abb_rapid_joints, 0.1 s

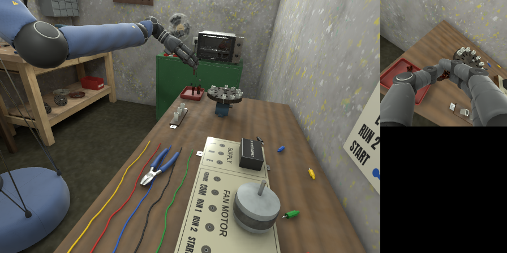R joints 45 28 -59 89 21 -82 119, 1012 -224 182, 71 -40 -58, -18 -90 40, 0, tips 0 -11 176, 15 -1 174, -15 20 178. Torso joints 862. Base. Camera 597 -1157 407, 36 79 -49, 93 -37 8
MoveAbsJ [45.1,27.7,-59.0,89.1,21.2,-82.5,118.9], vmax, fine, tool0;
g_MoveTo 0.0;
Set_thumb [0.0,-11.1,175.6];
Set_index [15.2,-0.6,173.8];
Set_middle [-15.2,20.2,178.5];
Set_torso [861.8];
Set_base [0.0,0.0,0.0];

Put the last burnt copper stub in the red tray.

MoveAbsJ [40.1,27.1,-54.9,90.2,16.2,-73.4,116.3], vmax, fine, tool0;
Set_thumb [0.0,6.6,166.8];
Set_index [15.2,-6.5,171.0];
Set_middle [-15.2,-0.8,170.5];
